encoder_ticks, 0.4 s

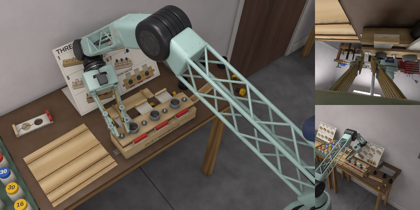R joints -10 65 66 19 108 17, 712 233 117, -87 16 -47, -18 -98 1, 28. Torso joints 153. Camera 69 573 1117, 50 -40 -77, -61 -79 1
1929,2790,2799,2267,3278,2239,28,153

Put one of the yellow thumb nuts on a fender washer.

1950,2755,2797,2247,3281,2238,41,153
